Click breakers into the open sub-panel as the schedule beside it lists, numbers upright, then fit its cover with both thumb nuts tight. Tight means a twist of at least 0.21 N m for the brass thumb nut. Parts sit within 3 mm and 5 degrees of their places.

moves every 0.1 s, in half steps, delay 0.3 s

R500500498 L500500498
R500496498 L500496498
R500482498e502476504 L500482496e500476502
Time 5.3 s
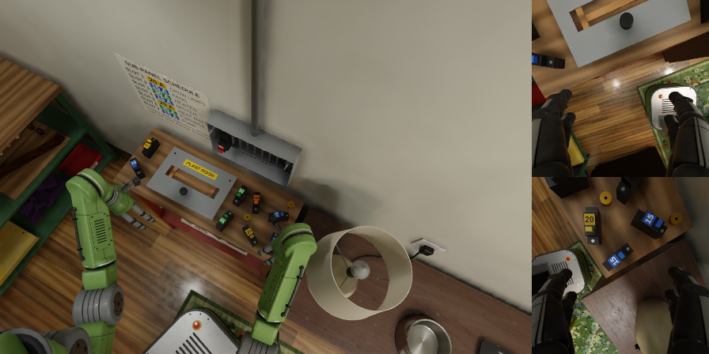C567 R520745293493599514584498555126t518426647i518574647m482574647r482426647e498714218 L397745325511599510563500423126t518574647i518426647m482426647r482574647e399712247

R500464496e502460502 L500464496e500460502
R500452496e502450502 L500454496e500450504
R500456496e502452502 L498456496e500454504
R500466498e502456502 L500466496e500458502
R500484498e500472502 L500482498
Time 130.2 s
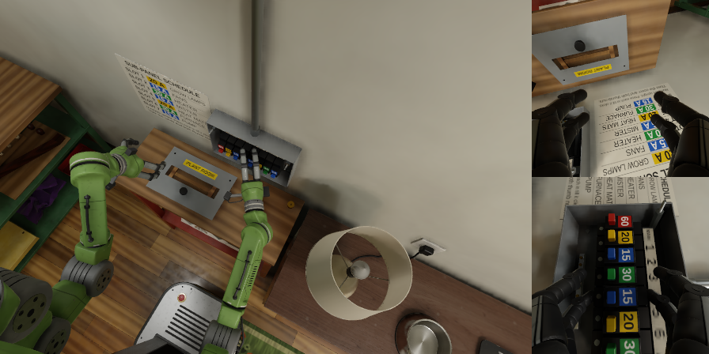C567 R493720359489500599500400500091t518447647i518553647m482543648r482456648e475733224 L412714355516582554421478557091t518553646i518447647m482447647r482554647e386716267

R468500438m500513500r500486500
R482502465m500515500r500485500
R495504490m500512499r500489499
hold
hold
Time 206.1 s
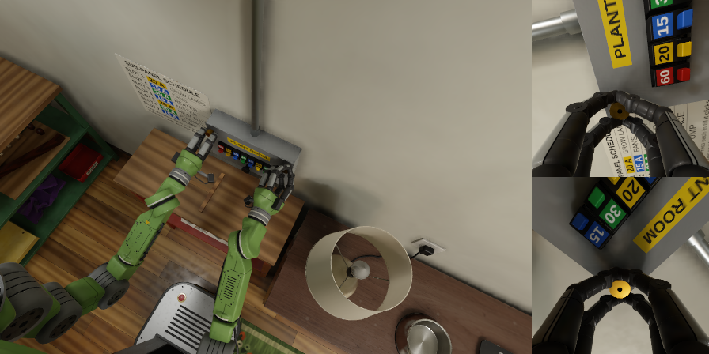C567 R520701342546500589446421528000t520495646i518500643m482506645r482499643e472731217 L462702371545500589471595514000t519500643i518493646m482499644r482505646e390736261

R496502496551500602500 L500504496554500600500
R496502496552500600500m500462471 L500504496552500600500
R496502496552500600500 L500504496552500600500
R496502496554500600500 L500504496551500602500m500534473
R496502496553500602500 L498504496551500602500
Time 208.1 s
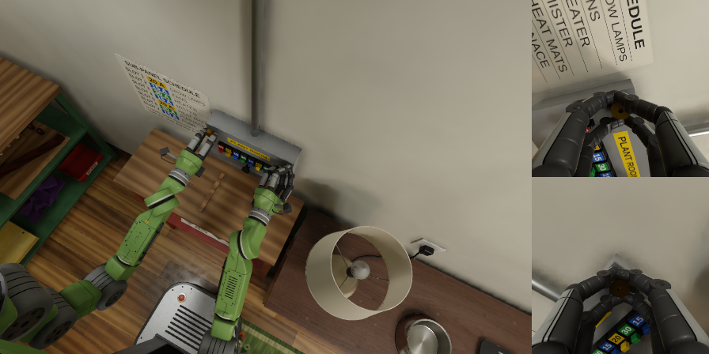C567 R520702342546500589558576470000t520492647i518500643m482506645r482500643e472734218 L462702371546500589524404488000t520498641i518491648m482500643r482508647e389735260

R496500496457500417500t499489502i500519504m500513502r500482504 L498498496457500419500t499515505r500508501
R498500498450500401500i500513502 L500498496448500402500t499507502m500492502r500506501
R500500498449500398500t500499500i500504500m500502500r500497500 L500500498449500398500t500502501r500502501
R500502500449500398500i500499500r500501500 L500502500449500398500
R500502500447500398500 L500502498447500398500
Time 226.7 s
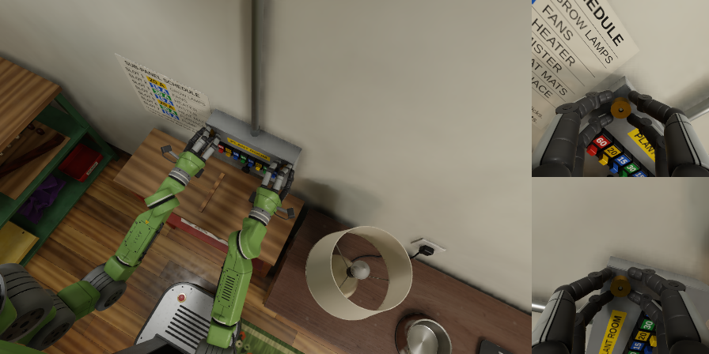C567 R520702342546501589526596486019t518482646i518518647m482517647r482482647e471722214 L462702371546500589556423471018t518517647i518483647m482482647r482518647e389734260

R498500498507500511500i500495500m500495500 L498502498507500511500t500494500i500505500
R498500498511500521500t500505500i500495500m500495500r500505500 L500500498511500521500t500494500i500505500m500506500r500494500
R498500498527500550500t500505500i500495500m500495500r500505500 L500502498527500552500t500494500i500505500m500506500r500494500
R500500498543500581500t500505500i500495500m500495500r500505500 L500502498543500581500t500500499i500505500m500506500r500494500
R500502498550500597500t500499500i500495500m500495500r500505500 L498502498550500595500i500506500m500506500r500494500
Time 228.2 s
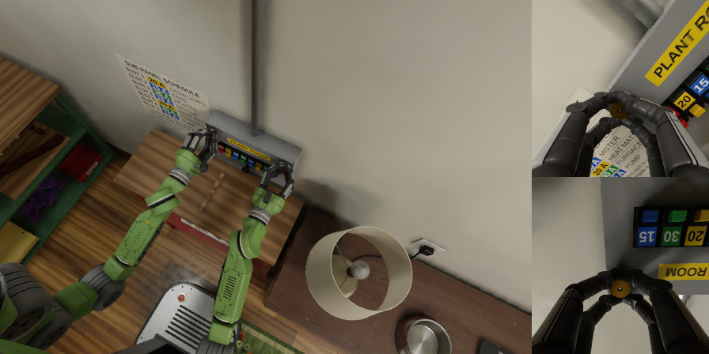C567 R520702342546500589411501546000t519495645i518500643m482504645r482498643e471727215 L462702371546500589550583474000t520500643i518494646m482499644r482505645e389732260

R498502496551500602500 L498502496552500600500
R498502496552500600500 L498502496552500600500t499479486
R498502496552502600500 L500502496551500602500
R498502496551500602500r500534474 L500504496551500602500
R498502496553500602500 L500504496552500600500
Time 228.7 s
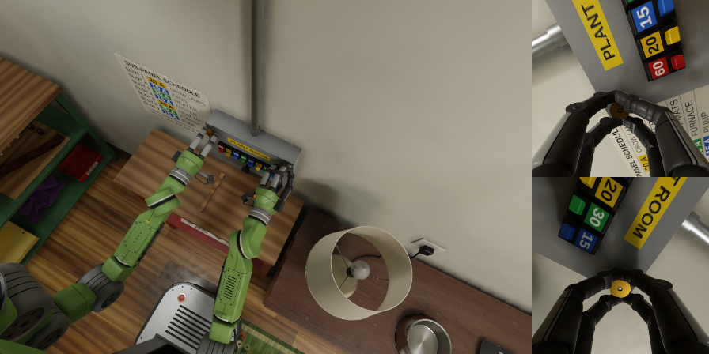C567 R520702342546500589461410520000t519495645i518500643m482505646r482499643e472729216 L462702371546500589455586523000t520498642i518493646m482499644r482505646e388731259

R496502496553500602500t499528481 L500504496552500600500i500542467
R496502496552500600500 L500504496551500602500r500459468
R496502496552500600500 L500504496551500602500
R498502496552500600500 L498504496551500602500r500458467
R498502496554500600500m500460468 L498504496553500602500
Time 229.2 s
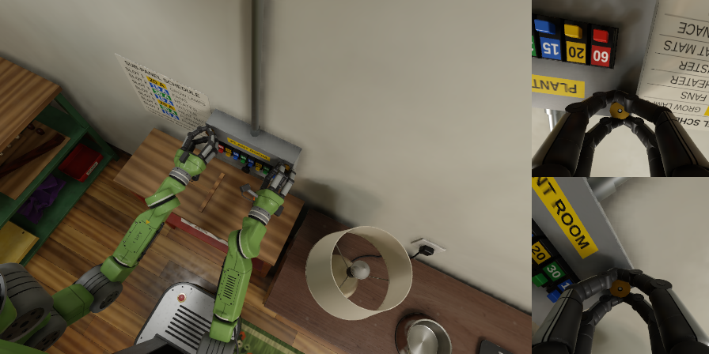C567 R520702342546500589548416475000t519494645i518500643m482506646r482499643e472731217 L462701371546500589411501546000t520498642i518491647m482499644r482507647e388730259

R496502496554500600500 L498504496554500600500
R496502496551500602500i500468475 L498504498552500600500
R498500496551500602500 L498504498551500602500
R498500496552500600500 L498504496552500600500
R496500496550500593500 L498504498548500593500
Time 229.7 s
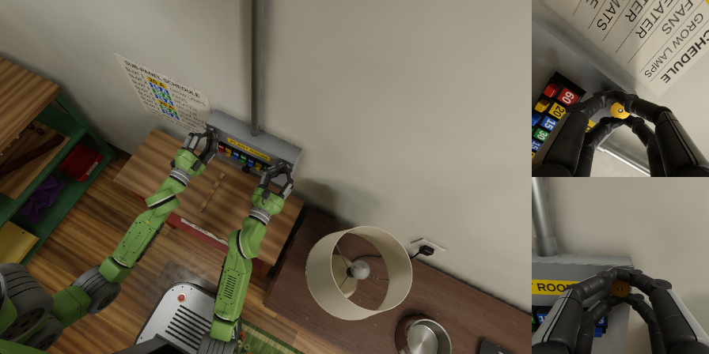C567 R520702342546500589589503454000t519494646i518500642m482506646r482499643e472732217 L462702371546499589453415524000t520498642i518491647m482500643r482508647e387728258

R498500496532500560500 L498502498530500560500
R498500496513500523500 L498502496513500523500
hold
L498502498500500500500
hold
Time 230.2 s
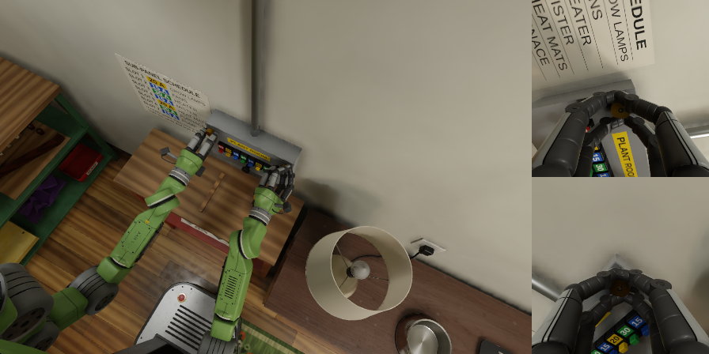C567 R520702342546501589560574469000t519493646i518499642m482506646r482499643e472733218 L462702371546500589521403489000t520498642i518491647m482500643r482508647e387725258

Rm500460469
Rm500461470r500532475 Lt499480486i500542467m500534473r500458467
R496500498502500502500t500521487i500478485m500470480r500523484 L498502496502500502500t499488493i500532478m500524484r500468478
Rt500503497i500500498m500492494r500502498 Lt499505501i500511493m500502497r500490493
R498500496500500498500t500491501i500516504m500509500r500485504 L498502498500500498500t499518505i500494499m500485503r500507499
R498500496493500488500t499489502i500518505m500511501r500483504 L498500498495500488500t499518504i500492499m500483503r500509499
R496500496475500452500t499488502i500520505m500512502r500482504 L498498496477500454500t499517504i500487502
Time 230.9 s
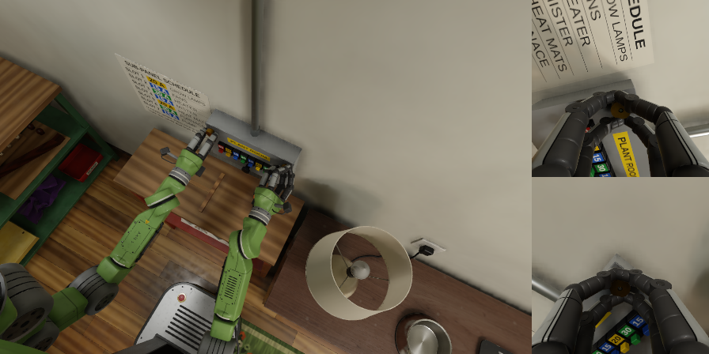C567 R520702342546500589558575470000t519493646i518500642m482507646r482499643e472733218 L462702371546500589523404488000t520498642i518491647m482500643r482508647e387725258

R498500498459500419500t500495501i500513502r500489502 L500498496459500419500t499509502m500492502r500506501
R500502498450500403500t500499500i500503500m500503500r500497500 L500500498448500402500t499502501i500497501m500497501r500502501
R500504500449500398500i500498500 L500502500447500398500t500498500
R500502500447500398500r500502500 L500500498447500398500
R498500498447500398500i500498500m500499500 L500502498449500398500i500501500
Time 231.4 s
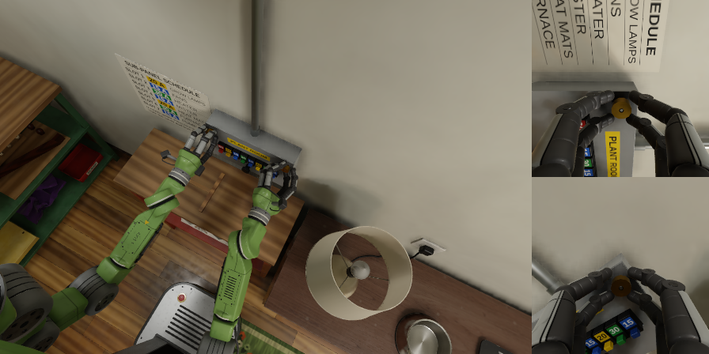C567 R520701342546500589578548459022t518482647i518519647m482517647r482482647e472732217 L462702371546499589493400503021t519519647i518483646m482483646r482517646e387726258

R496500498449500398500 L498500498449500398500
R496502500449498398500i500492497 L498502498447500398500
R496504502447498398500i500491497 L498502500447500398500
R498502500447500398500i500492497 L498500500447500398500
R498502498449500398500i500496499 L498502498447500398500
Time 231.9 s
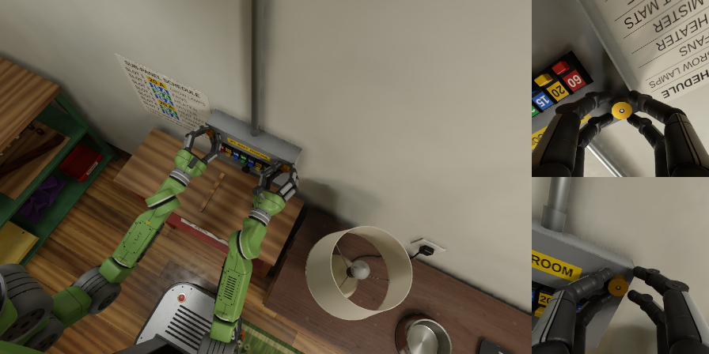C567 R520701341547500588576449460025t518483647i518524649m482518646r482482647e472731217 L462702371546499589420456541019t519518647i518482647m482482647r482518647e387728258

R498502498449500398500i500501501 L500500498447500398500
R500500498449500398500 L500500496448500400500
R500500498447500398500i500502501 L500500498449500398500
R500500498447500398500 L500502498447500398500
R498502498449500398500i500501500 L498502498447500398500
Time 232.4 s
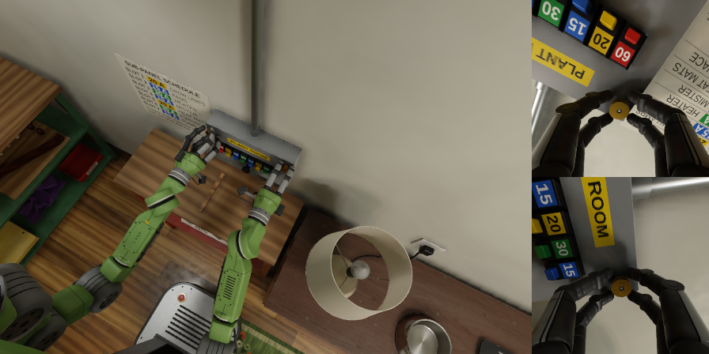C567 R520702342546500589499400500017t518483647i518515646m482517646r482483647e472730216 L462702371546500589426556538019t519517647i518483647m482482647r482518647e388730259

R498502498449500398500 L498500498449500398500
R498500498447500398500 L498502498449500398500
R500500498447500398500 L500500498447500398500
R500500498449500398500 L500502498447500398500
R498502498449500398500 L500502498447500398500
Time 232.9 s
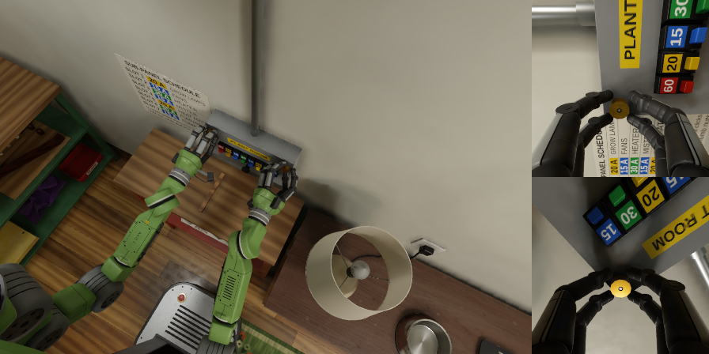C567 R520702342546500589423450540019t518483647i518517647m482517646r482483647e471728215 L462702371546500589505600497019t519517647i518483647m482482647r482518647e388731259

R496500500449500398500 L498500498449500398500
R494500500447500398500r500508497 L496500498449498398500
R494502502447500398500r500510497 L496502500447500398500
R496502500447500398500 L498502500447500398500
R500500498449500398500r500502500 L500502498447500398500
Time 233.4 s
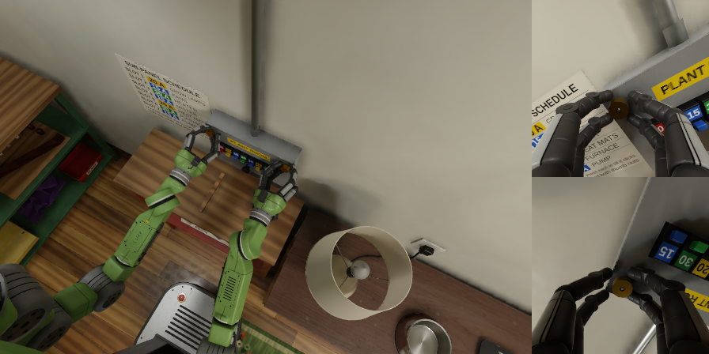C567 R520701341546500589423549540019t518483647i518517647m482517646r482475649e471726215 L462702371547500589579545458019t519517647i518483647m482482647r482518647e388732260

R500502496447500398500r500499500 L500500496449500398500
R500500498450500405500r500498501 L500500498452500407500
R498502498468498438500 L500500498468500440500
hold
L498502498
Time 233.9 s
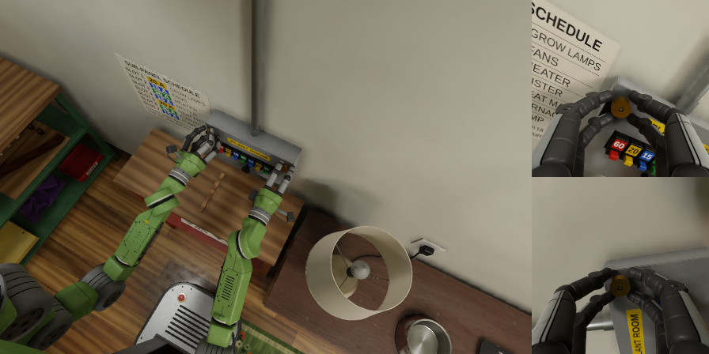C567 R520702342546501589498600500019t518483647i518517647m482517646r482484646e471722214 L462702371547500588574446461019t519517647i518483647m482482647r482518647e389733260

hold
hold
hold
R500500498502500502500t500505500i500495500m500496500r500506500 L500502498502500502500t500494500i500506500m500505500r500494500
R500500498504500506500 L500502498504500506500
R498502498507500511500t500505500i500495500m500495500r500506500 L500502498505500510500t500494500i500506500m500505500r500494500
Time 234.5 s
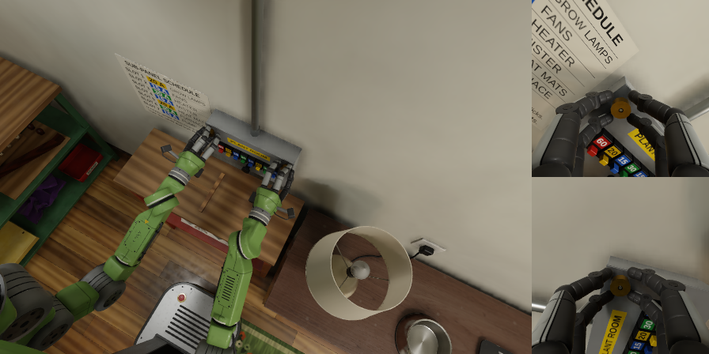C567 R520702342545501589525596486019t518483647i518517647m482517646r482482647e471721214 L462702371547500588557423470019t519517647i518483647m482482647r482518647e389733260

R498502498511500521500t500505500i500495500m500495500r500506500 L498502498511500521500t500494500i500506500m500505500r500494500
R498500498527500550500t500505500i500495500m500495500r500506500 L498502498527500550500t500494500i500506500m500505500r500494500
R500500498541502581500t500500499i500495500m500495500r500506500 L498502498543500581500t500494500i500506500m500506500r500494500
R498502500550500597500t500498500i500495500m500495500r500505500 L500502498550500595500i500505499m500506499r500495499
R498502500552500600500i500495500m500495500 L500502498552500600500t499498499m500502499r500496498
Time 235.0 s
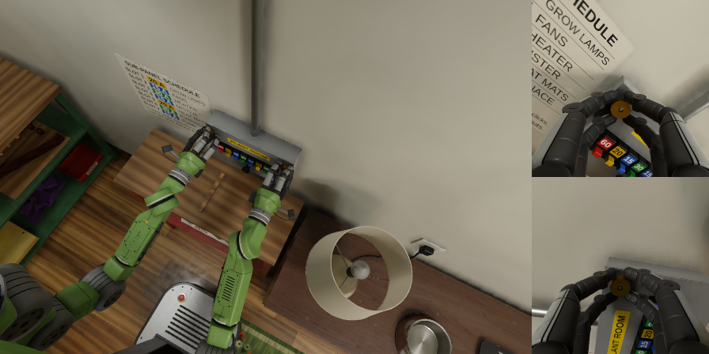C567 R520701342545500589513599493006t518489647i518511647m482511647r482490647e471722214 L462702371547500588566433465004t519510647i518490647m482489647r482510647e389733260

R500502498552500600500t500507498i500492496m500492496r500509495 L500502498553500602500t499487493i500520489m500517491r500481490
R500500500551500602500t500519491i500477485m500475485r500526484 L500502498553500602500t499476484i500535476m500531479r500466477
R500500498551500602500t500528483i500464472m500463472r500538470 L500502498552500600500t499470479i500543466m500539469r500459467
R498500496552500600500t500528481i500463470m500460469r500540467 L498504496552500600500i500540468m500538470
R498500496552500600500t500528482r500540468 L498502496552500600500t499475482m500535473r500461469
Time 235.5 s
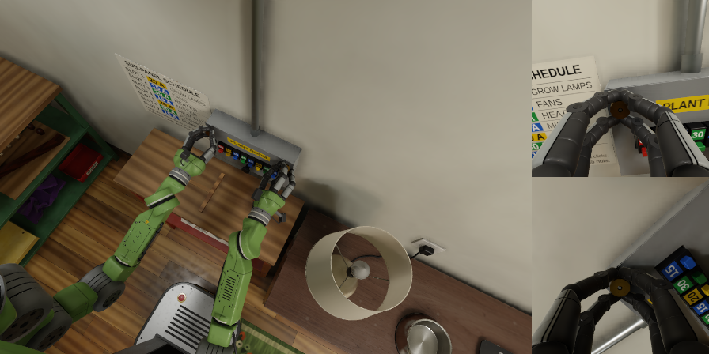C567 R520702342545500589434567534000t519491646i518505646m482507647r482495647e471725214 L462702371546500589586526455000t519504646i518493647m482494645r482506646e389732260

R498502496552500600500t499526483i500466473m500462471r500536471 L498502496552500600500
R498502496551500602500 L498502496551500602500
R498502496551500602500m500461470 L498502496551500602500
R498502496552502600500t499527482 L498502496552500600500
R498502496552502600500 L498502496552500600500
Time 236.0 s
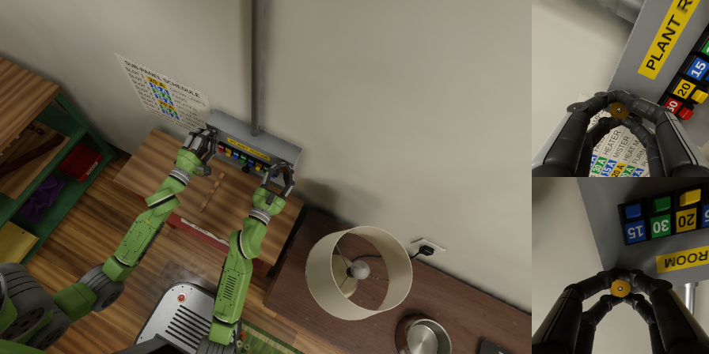C567 R520702342546500589415471544000t519494645i518501643m482506645r482499644e471727215 L462702371546500589525596487000t519500644i518494647m482498643r482504646e388731259

R498502496553500602500 L498502496551500602500t499477484
R498502496553500602500 L500502496553500602500
R498502496552500600500 L500502496554500600500i500543466
R498502496552500600500 L500502496552500600500m500534474
R498502496554500600500 L500502496552500600500
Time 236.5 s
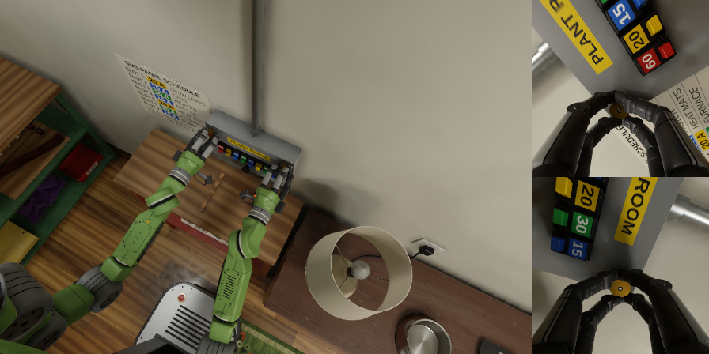C567 R520702342546500589478403511000t519494645i518501643m482506646r482500644e472729216 L462702371546500589440574531000t519498642i518493647m482498643r482505646e388730259

R498502496553500602500r500535472 L500504496551500602500
R498500498551500602500m500459468 L500504496551500602500
R498500498552500600500 L500504496554500600500i500545464r500459467
R498502498554500600500i500467474 L500504496554500600500
R498502498553500602500 L500504498552500600500
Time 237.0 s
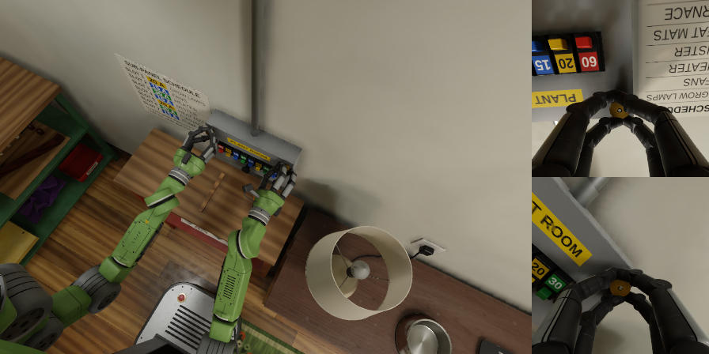C567 R520702342547500588562429467000t519492646i518500643m482508647r482501643e472731217 L462701371546500589413481545000t520497642i518491648m482499643r482506647e388728258

R498502498553498602500 L498504498551500602500
R498502498553498602500m500456467r500533473 L498502498553500602500t498480486
R498502498553500602500t500531480 L498502498553500602500
R498502498550500595500i500469475m500456468 L498500498550500593500r500457466
R498502498534500564500 L498496498532500560500t498483489i500543469m500529479r500462472
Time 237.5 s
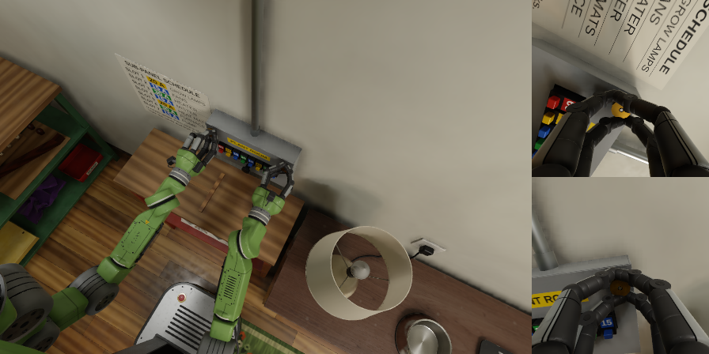C567 R520702342546501589587522455000t519491646i518498642m482510647r482503643e472732217 L462702371546500589470406516000t520497642i518491648m482500642r482507647e387726258

Rm500454467r500530474 L500492498515500523500t498481487i500546464m500532475r500459467
R498500498m500454467
R498500498 Lm500533475
R498500498502500500500r500529474 Li500546465m500532475
R498500498502500502500t499524487i500480485m500464478r500519485 L502492498502500500500t499491493i500537476m500523485r500468478
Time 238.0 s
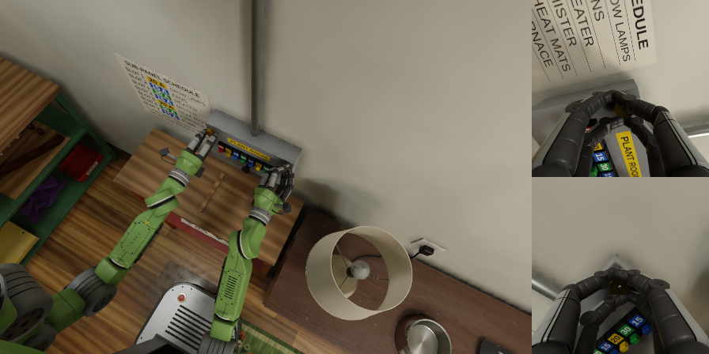C567 R520702342546501589559574469000t519490647i518497642m482512647r482505642e472733217 L461703371546501589523403488000t520495641i518489648m482500643r482506647e386724257

R498500498502500504500t499507495i500501498m500486492r500497498 Lt499508501i500514491m500502498r500491492
R498500498500500500500t499495500i500518504m500503499r500480504 L502492498500500498500t499521505i500495498m500485504r500508499
R498500498495500488500t500491501i500520505m500506500r500478505 L502490498495500486500t499521506i500493498m500483504r500510499
R498502498477500452500i500523506m500507501r500481505 L502488496477500452500t499520507i500494500
R500502498459500419500i500519504r500486503 L502486496461500417500t499522508r500509501
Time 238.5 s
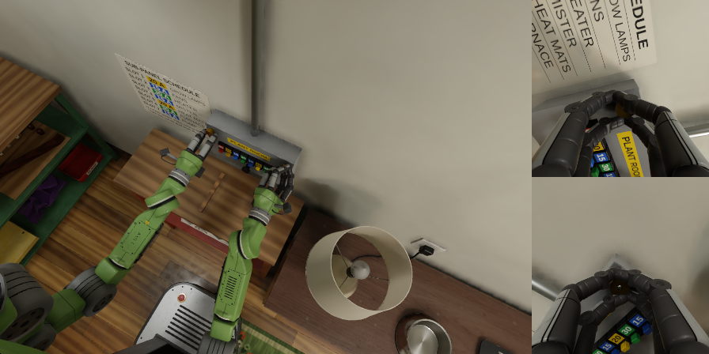C567 R520702342546501589558576469000t519491645i518499642m482512647r482502642e472733217 L461703371546501589524404488000t520497640i518489647m482499642r482508647e386724257

R500500496450500403500i500509501r500495501 L502484498453500399500t498523508r500510502
R498502498447500398500i500499500r500499500 L500482502449500394500t498524508i500499500r500512503
R498502500447500398500i500495499r500502500 L498500502445502396500t498511503r500506502
R498502500449500398500t500501500i500494499 L498506500447500398500t500496499r500499500
R498500498449500398500r500502500 L500504498447500398500t500491498r500497499
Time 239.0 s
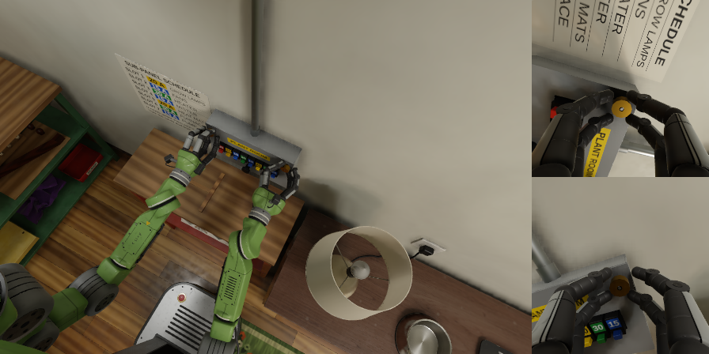C567 R520702341546500589587519455026t519482647i518524647m482518647r482480647e472732217 L462701371546499589466407516021t519520647i518483647m482483646r482518646e387726257

R498500500447500398500i500491498 L500502496447500398500
R496502500447498398500i500489498 L498502498447500398500
R496502500447498398500i500491498 L498502498449500398500r500499500
R498504500447500398500 L498502500449500398500
R500500498449500398500i500499499 L500500498447500398500
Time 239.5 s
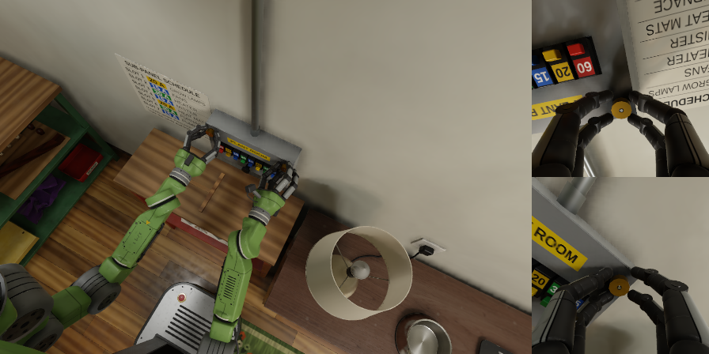C567 R520701342547500588558425469022t519483647i518521647m482518647r482482647e472731217 L462702371546500589412486545020t518518647i518482647m482482646r482519647e387728258

R500500498449500398500i500502501 L500502498447500398500
R500500498449500398500i500503501 L500500498449500398500
R498500498449500398500 L498500498449500398500
R498500498447500398500 L498502498447500398500
R498500498447500398500i500501500 L498502498447500398500
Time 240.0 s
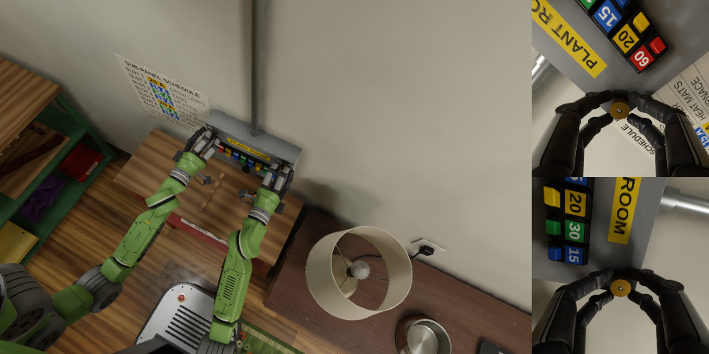C567 R520702342546500589472405514017t519483647i518516646m482518647r482483647e472729216 L462702371546500589445579528020t518518647i518482647m482482646r482518647e388729259

R498500498449500398500 L500500498449500398500
R500502498449500398500 L500500498449500398500
R500500498449500398500 L500502498449500398500
R500502498447500398500 L498502498447500398500
R498502498447500398500 L498502498447500398500
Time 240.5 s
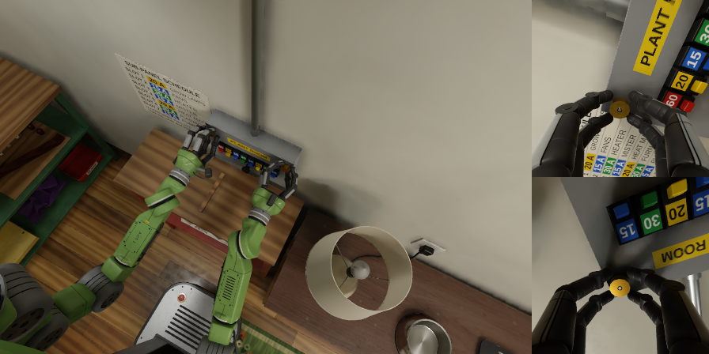C567 R520701342546499589413479545018t519483647i518517647m482518647r482483647e471727215 L462702371546500589532593483020t518518647i518482647m482482646r482518647e388731259

R498502498449500398500 L498500498449500398500
R498500498449500398500 L500500498449500398500
R500500498449500398500 L500500498449500398500
R500502498447500398500 L500502498446500400500
R500500498449500398500 L500502498446500400500
